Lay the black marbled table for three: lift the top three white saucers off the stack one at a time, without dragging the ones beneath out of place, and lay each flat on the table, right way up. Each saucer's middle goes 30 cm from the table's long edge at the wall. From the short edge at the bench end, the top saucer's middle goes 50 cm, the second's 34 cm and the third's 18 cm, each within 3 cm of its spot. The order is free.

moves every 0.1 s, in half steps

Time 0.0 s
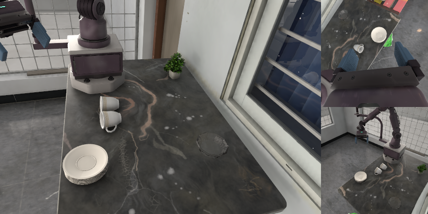C538 R426562374565563458445500416094e428489447

R500500500500500500493
R508510494496498504500
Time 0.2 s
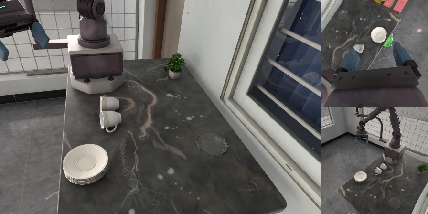C538 R426562373564564458445500416087e428489447

R519526485486494512486
R531544474480488519500
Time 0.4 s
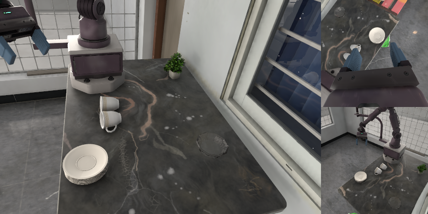C538 R428564372563564456447494415074e428489446

R541558467474484525486
R546564464470482530500
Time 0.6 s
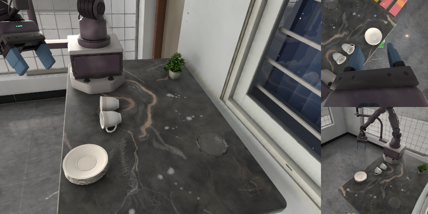C538 R434573367559566453456477413060e428490443

R550568462469482534486
R552570461471480535500
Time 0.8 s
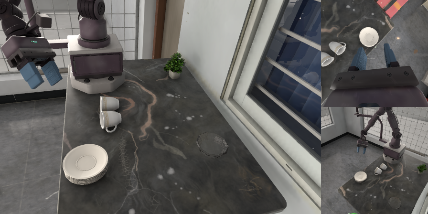C538 R440580363553568449466462414046e429492438

R549570461471480535486
R549568461472480537500
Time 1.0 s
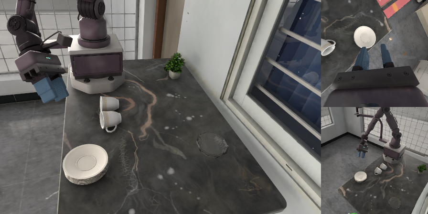C538 R445588358548569446479449417032e429495433

R550568459475480537492
R549568458475480537500
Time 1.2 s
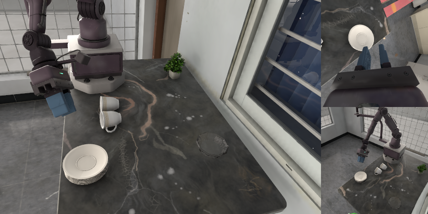C538 R451596354543570443493439421024e430499426

R549568458476480538500
R549568455478480537500
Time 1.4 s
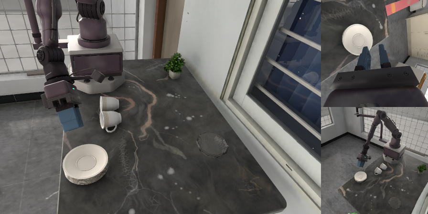C538 R455602351538571441505434425024e434504420

R547566451480482534500
R542558444484486526500
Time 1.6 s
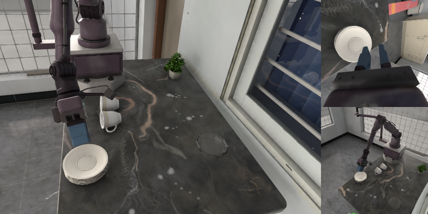C538 R460609345534571438519431430024e443510413

R538548440488490519500
R526538448494494513500
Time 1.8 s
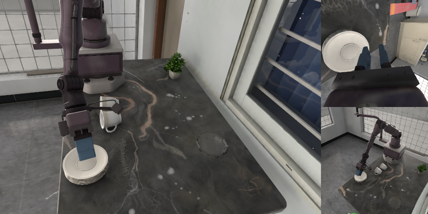C538 R465616338531571437528430435024e449516409

R515530462
R507522480497500500500
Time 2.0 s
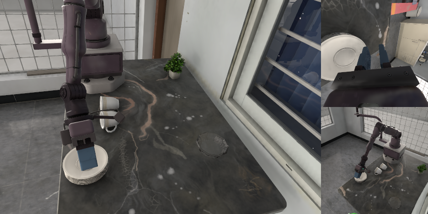C538 R466619335530571437530430435024e451521406

R504520493497500500500
R500514497
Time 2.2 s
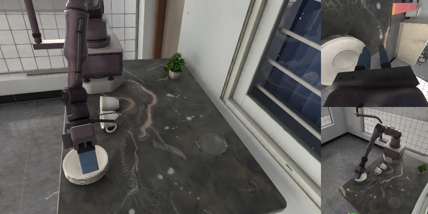C538 R467622334530571436530429436024e452523405

hold
hold
R500500500
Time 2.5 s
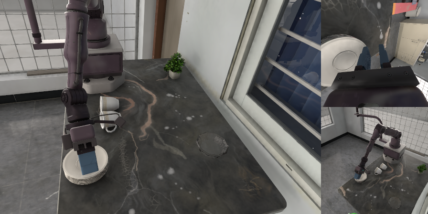C538 R467622334530571436530429436024e453524405

R500510497
R498518496
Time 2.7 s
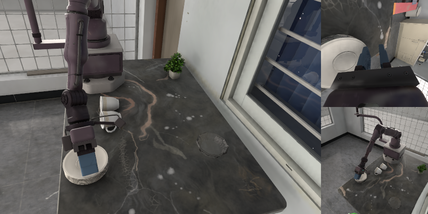C538 R467623334530571436530429436024e453524405

R498518496
R498514496
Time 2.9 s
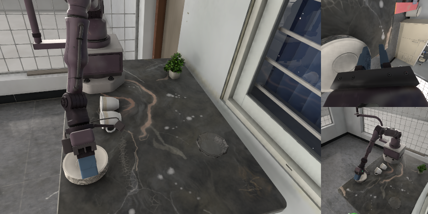C538 R467625333530571436530429436024e453526404

R497510503
R493504510
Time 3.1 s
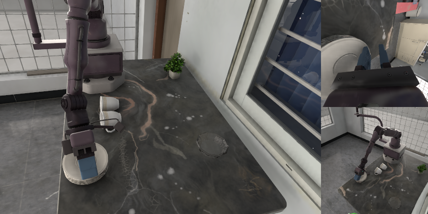C538 R466626334530570436530429436024e453527403

R492502517
R491504519
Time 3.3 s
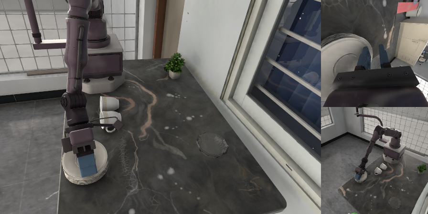C538 R465626335530571436530429436024e453526404

R491504519
R492500517
